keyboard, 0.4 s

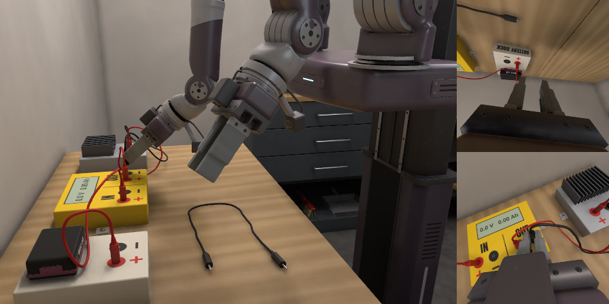R -221 274 842, -74 67 5, 6 -2 100, 11. L -32 177 490, -55 77 -33, 35 -16 -93, 31. Base. Camera 1215, 0 30 95, 100 0 0

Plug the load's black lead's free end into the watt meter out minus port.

R> a1 f5 s1 x11
